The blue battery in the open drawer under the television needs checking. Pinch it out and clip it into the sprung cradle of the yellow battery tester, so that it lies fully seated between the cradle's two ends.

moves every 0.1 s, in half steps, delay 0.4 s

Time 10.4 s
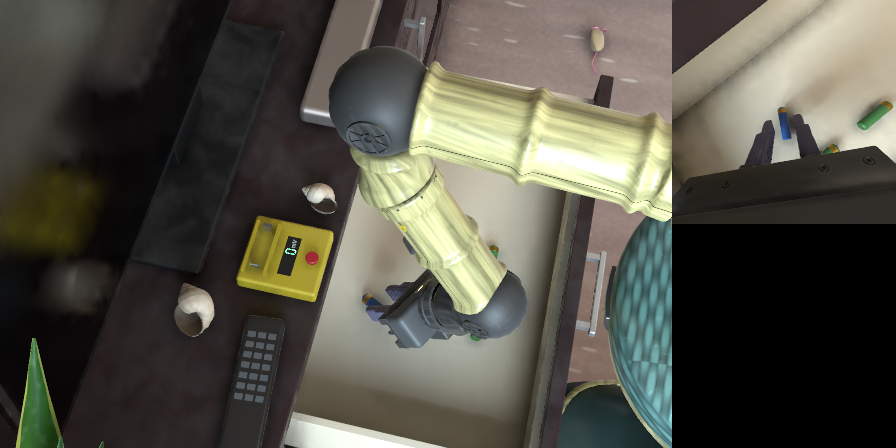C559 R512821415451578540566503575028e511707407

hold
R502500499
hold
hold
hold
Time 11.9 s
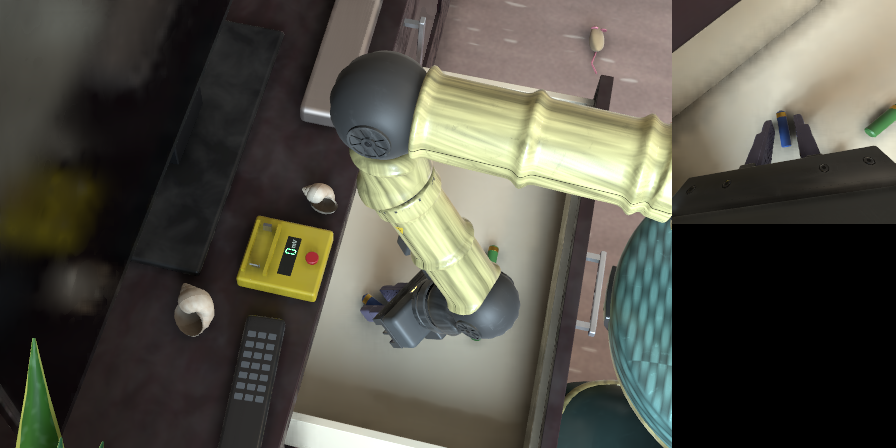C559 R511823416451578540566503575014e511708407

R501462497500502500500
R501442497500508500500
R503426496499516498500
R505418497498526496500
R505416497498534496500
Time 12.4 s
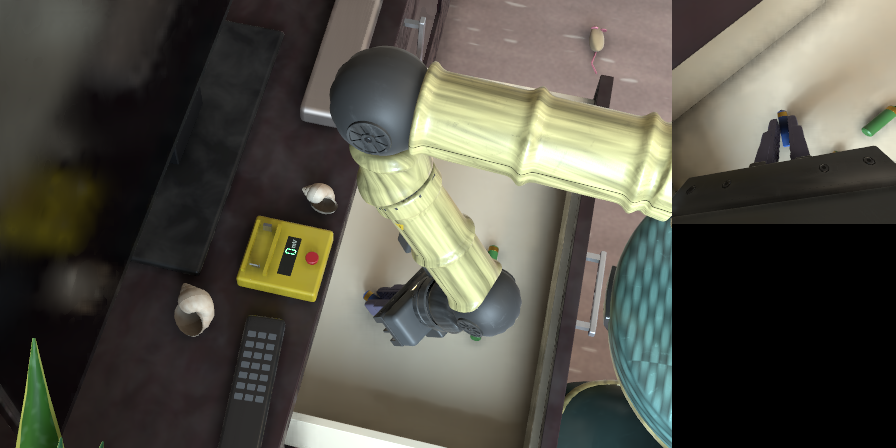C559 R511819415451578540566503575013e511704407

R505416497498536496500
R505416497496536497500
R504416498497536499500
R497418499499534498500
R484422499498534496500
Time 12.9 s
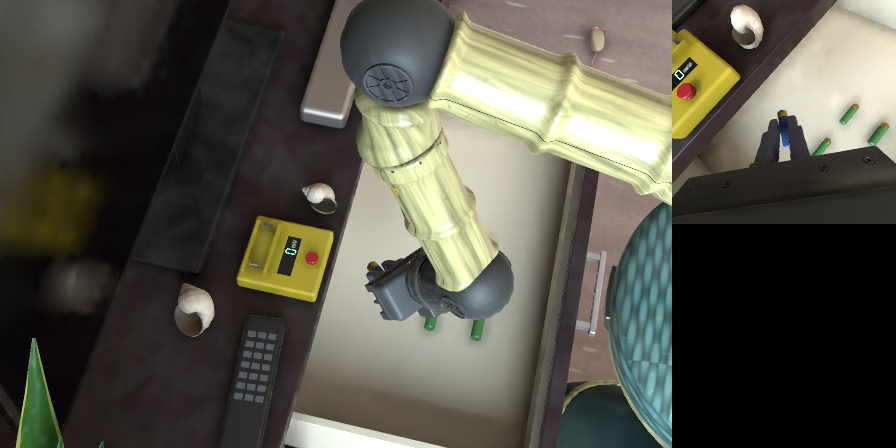C559 R512797415465579549583502556013e515677402

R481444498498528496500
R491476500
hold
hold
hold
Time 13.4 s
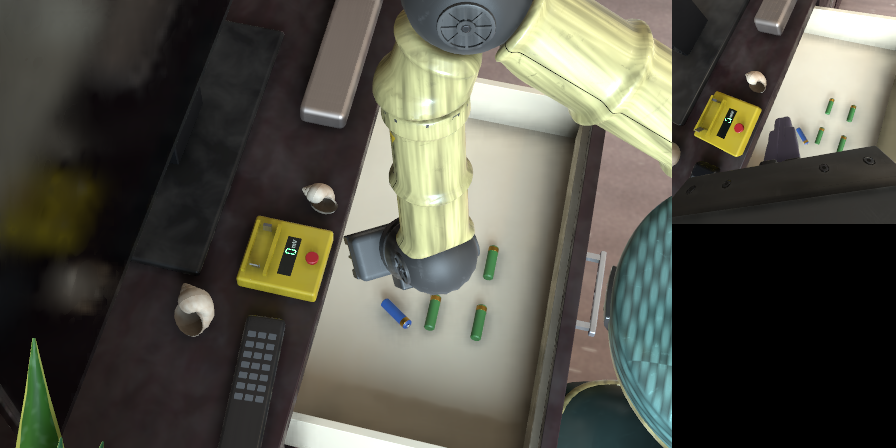C559 R510776414482581556596502528000e526652393

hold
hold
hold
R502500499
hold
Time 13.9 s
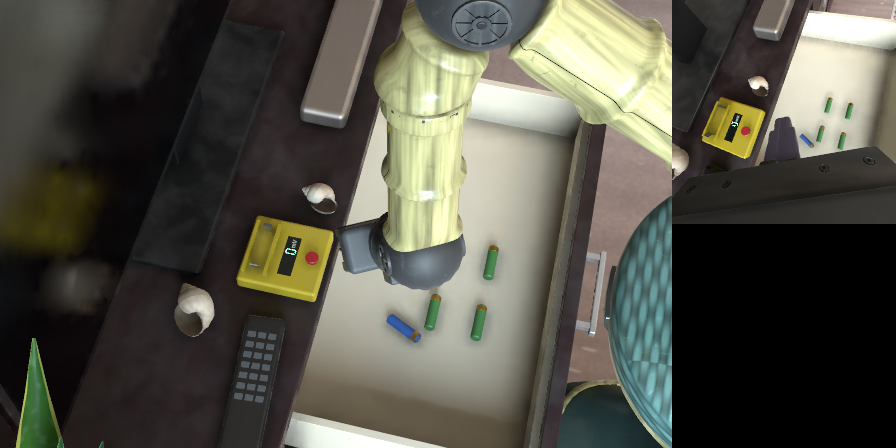C559 R510775414483581556596501527000e526651392

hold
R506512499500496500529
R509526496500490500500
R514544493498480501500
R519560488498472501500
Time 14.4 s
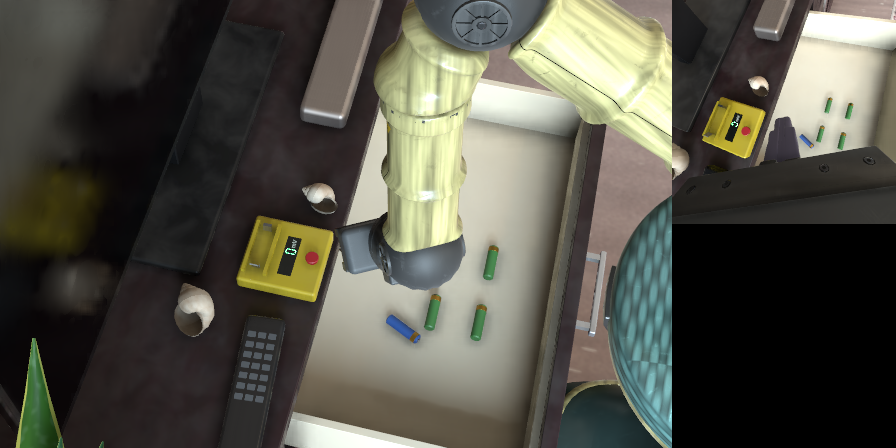C559 R510775414483581556596501527000e526651392

R524570486498468501500
R526576485498466501500
R526578485498464501500
R525578483499464503500
R524578481499466503500
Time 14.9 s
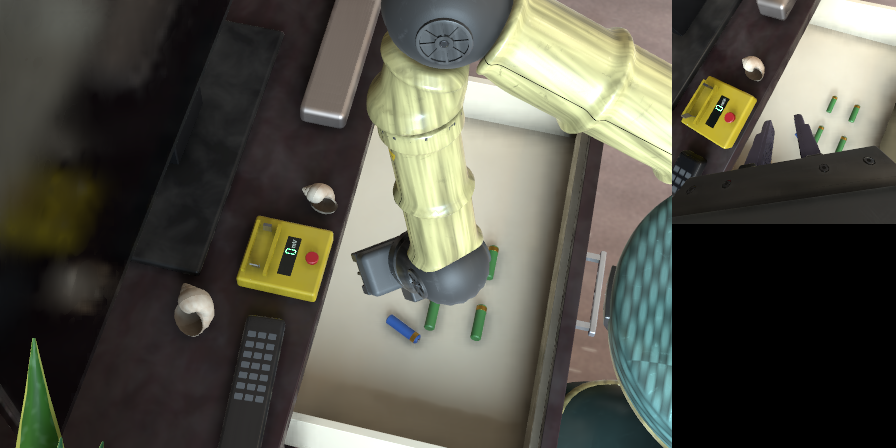C559 R513788412473582551589501546029e519665397

R520578486498470501500
R513574494498478501500
R506566499498486501500
R499554503500492500500
R496542504500496500500
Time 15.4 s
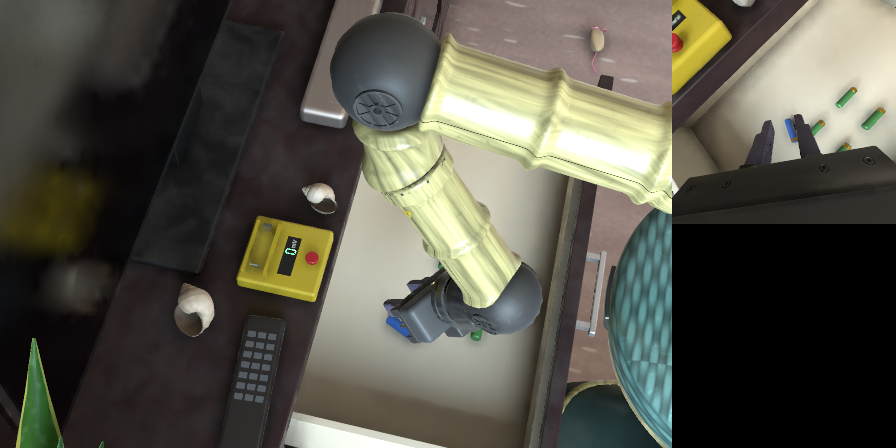C559 R519809407457582539570503571029e510694402

R496530502
R499518503
R501510502
hold
hold
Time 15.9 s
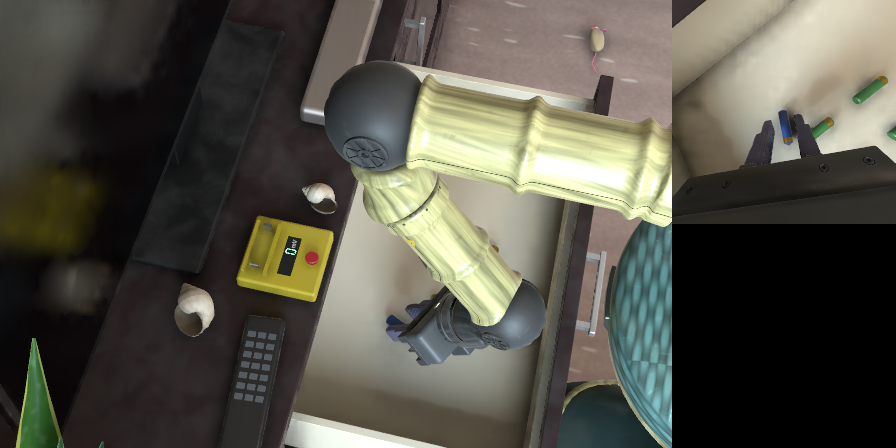C559 R519822408454582535564503576029e510708404

hold
R500500500500500500471
R500502500
hold
hold
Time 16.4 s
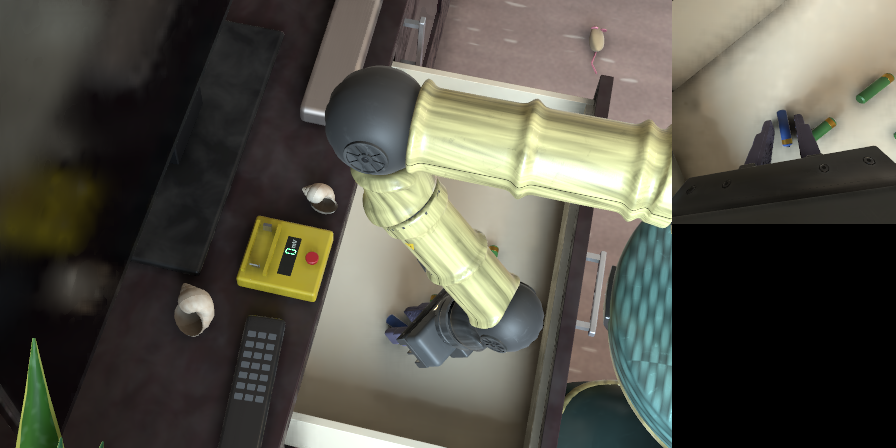C559 R519823408455582535564503576029e510709404

hold
hold
R503496501
R503482501
R500462500501496497500
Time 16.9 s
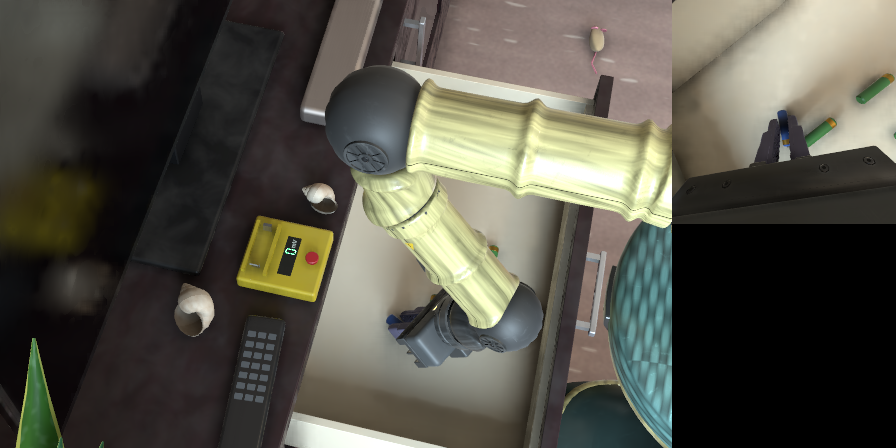C559 R519823408455582535564503576013e510709404

R499448498501490493500
R496444497500484487500
R496446496497476481500e522400518
R495448494495472480500e543402563
R497448495493470481500e562408592
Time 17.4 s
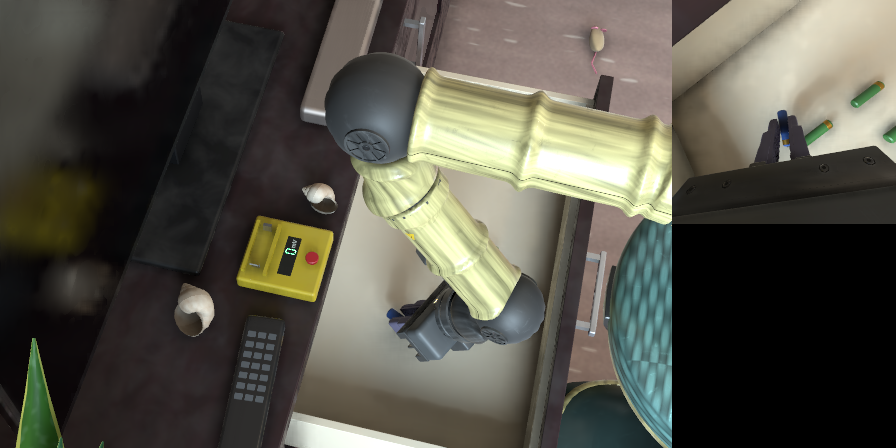C559 R519816408456583534562501579013e510700403

R497448495490468485500e573414596
R496446493487466488500e579422586
R496448493486464494500e581428576
R497450495487464496500e582436566
R496450496487466497500e582442555
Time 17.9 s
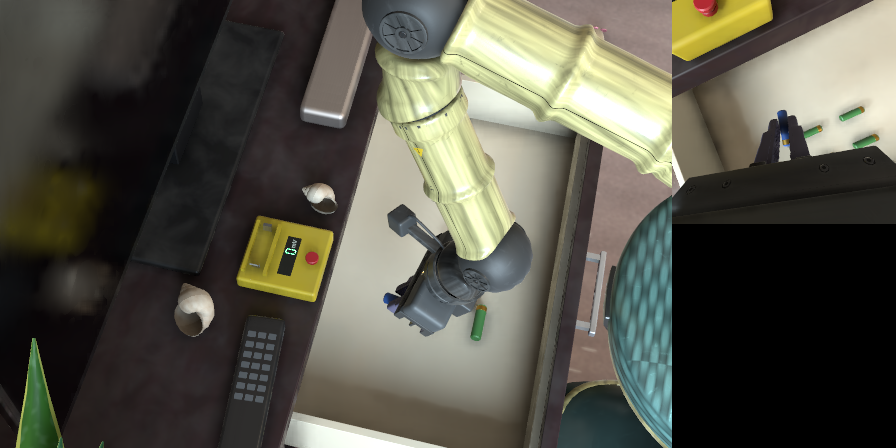C559 R518801406464591519539496592013e522676419

R496452496487466497500e576446545
R496456496488464499500e572454536
R495456498487464502500e567458527
R493458499488464504500e562464520
R493462499491464504500e553470516
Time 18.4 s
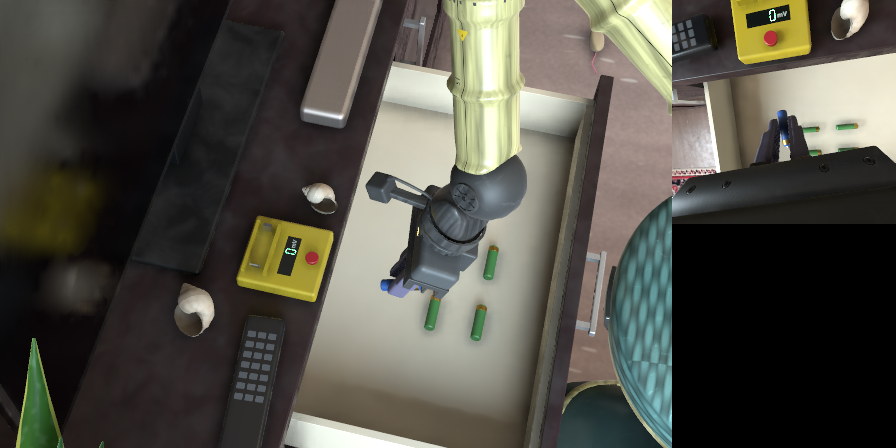C559 R516786405466594497507506600013e543660436

R491464500492464506500
R487466505490464507500
R485470505490464507500
R479474506490464507500
R475476508493466508500e505492497
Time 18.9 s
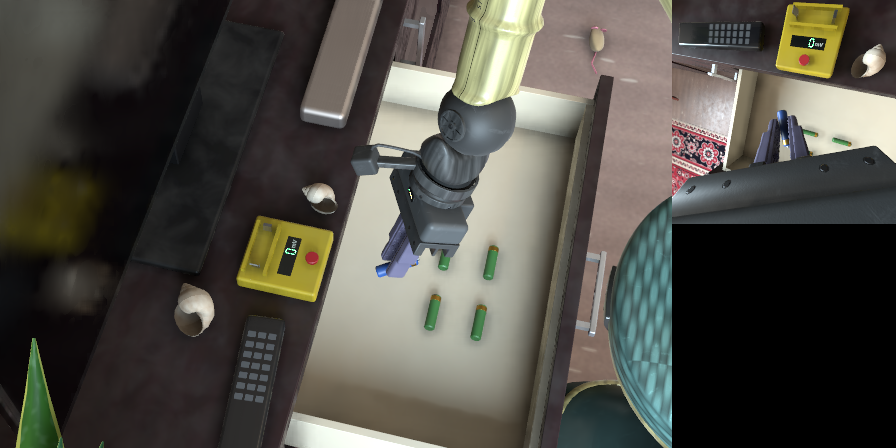C559 R514775404468592476473515595013e558652442

R471480508493466508500e495496494
R465484511492466511500e486504494
R460490514493466513500e479510493
R453496513493466513500e470516493
R451502514493466513500e460524491
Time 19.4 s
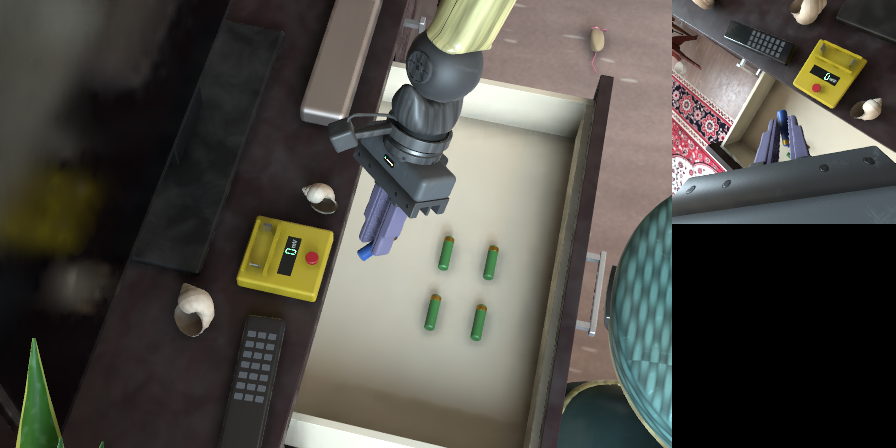C559 R508767406473587459442519579013e562650443

R447506515494466514500e455530491
R445510514495468516500e451536491
R445516512496468518500e447540488
R447520511496468518500e448544486
R452520511497472517500e453542486
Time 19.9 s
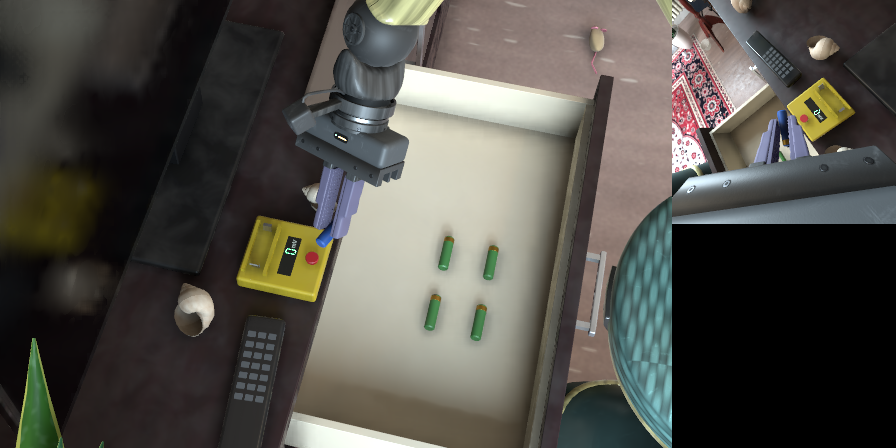C559 R494766410479581445418515555013e553656442

R462516510498478514500e462534486
R474512506499482512500e471524488
R484508504499488507500e479518490
R493504504500494504500e487508493
hold
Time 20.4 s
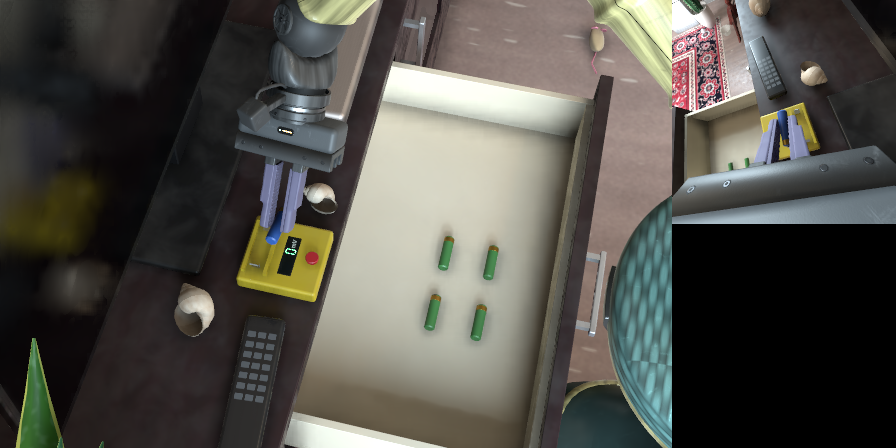C559 R480770413483576437404503529013e540667438

hold
R502502499
hold
R500506500
R499512498
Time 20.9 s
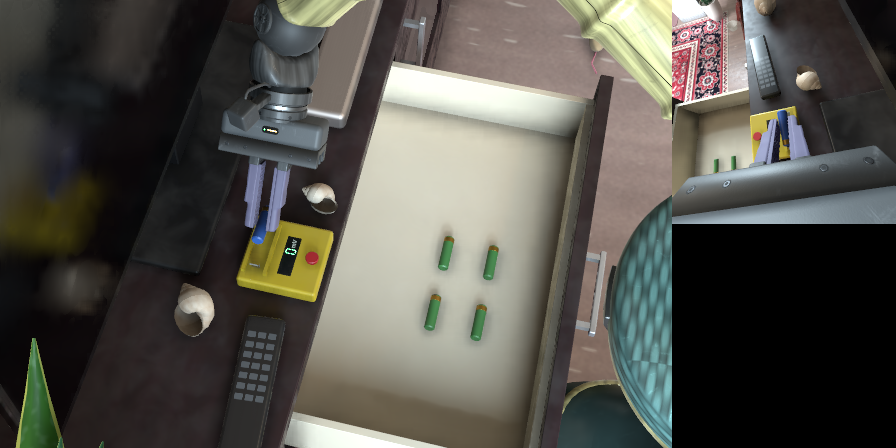C559 R478771413484575436403500523013e537669437

R497522495e483512488
R496530493e478518487
R496532493e483520493
R499528498
R500520500
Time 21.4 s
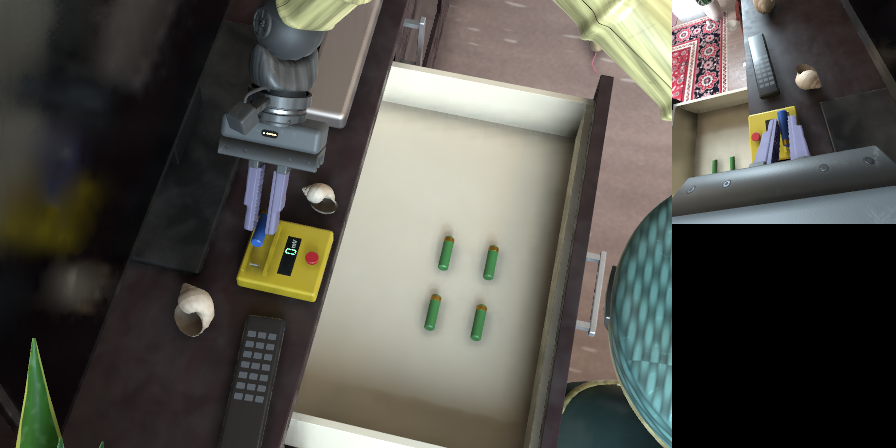C559 R477774413484575436403500523013e536671436

R502516499
R502512499502500499500
R503510501504500500500
R503510501506500499500e490496485
Re490496485
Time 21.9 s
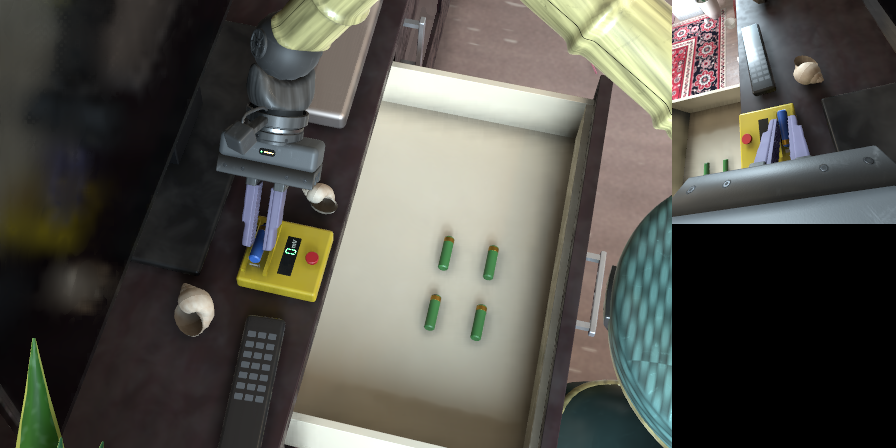C559 R477781412484575436403500523013e533676436

hold
hold
hold
R501500502
R501496502500500500510
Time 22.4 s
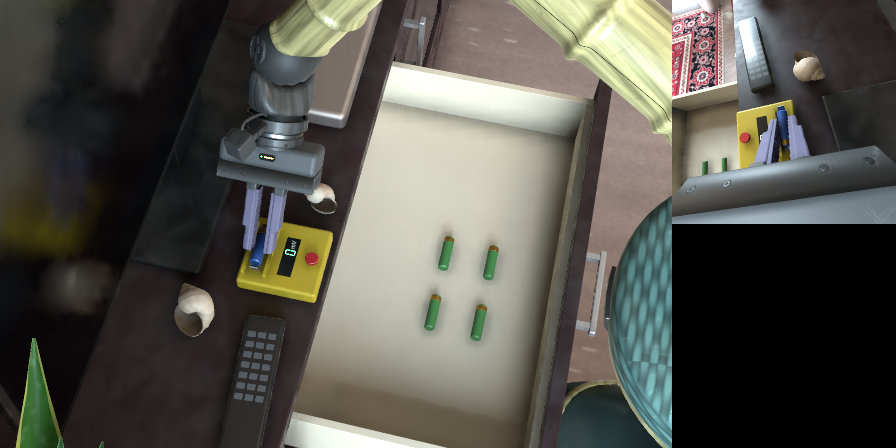C559 R477782412485577438403500523013e531676434

R502496499500500500508
R502498499
hold
hold
hold
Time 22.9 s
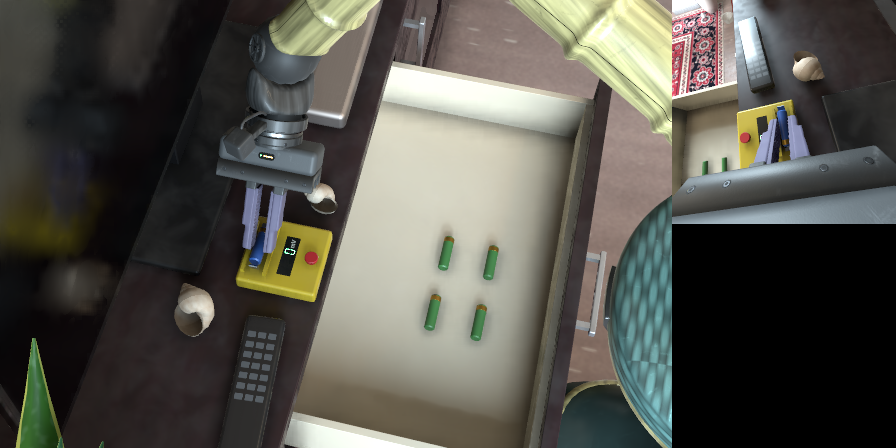C559 R477781412485577438403500523013e532675434

R502498499
R502490499
R502484499
R501484497
R500488496
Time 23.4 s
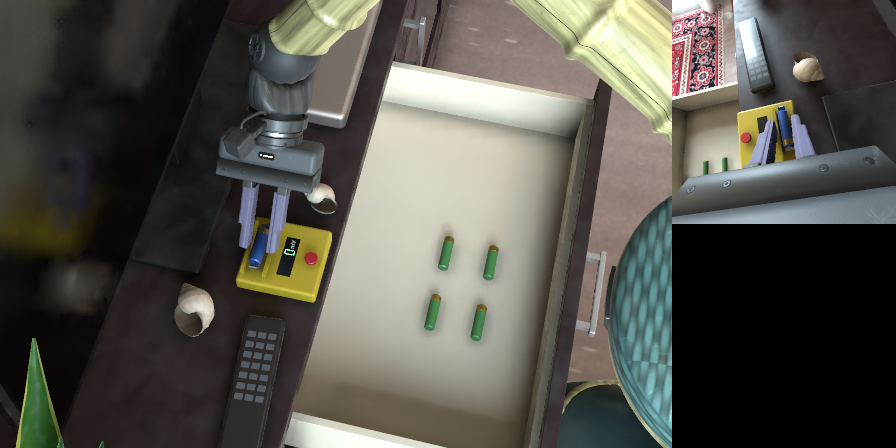C559 R477781412485577438403500523021e532675434

R500494496
R500498496500500500479
R500502496
R501504497
R502508499
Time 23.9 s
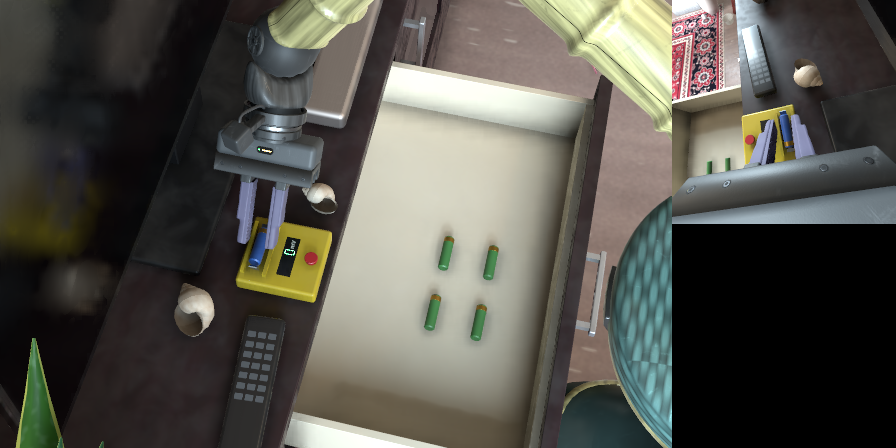C559 R476777411485577438403500523021e532672433

R503512501
R503514501
R503514501
R501518502
R501520502
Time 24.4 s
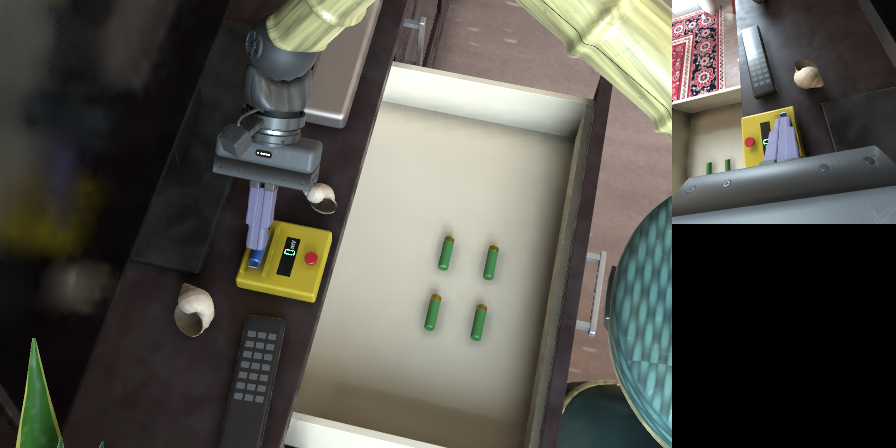C559 R476779411485577438403500523000e532673432

hold
hold
R503508501
R503496501
R504470503
